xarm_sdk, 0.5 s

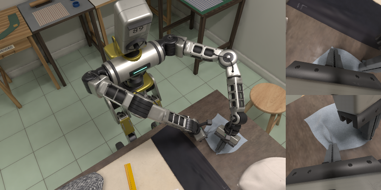R 438 180 798, 12 56 -82, 98 -21 0, 2. L 545 178 798, 11 -49 -86, -98 -22 0, 2. Base. Camera 832 -350 1952, -56 27 -79, 52 85 -8
right.set_servo_cartesian([438.4, 179.8, 798.4, -180.0, -35.2, 77.8])
right.set_gripper_position(17)
left.set_servo_cartesian([545.4, 177.9, 797.8, -179.9, -30.4, -77.5])
left.set_gripper_position(15)
base.move(0.0, 0.0, 0.0)

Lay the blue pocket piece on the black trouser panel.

right.set_servo_cartesian([434.4, 150.5, 899.3, -179.8, -35.0, 77.7])
right.set_gripper_position(0)
left.set_servo_cartesian([535.7, 147.7, 899.0, -180.1, -30.2, -77.5])
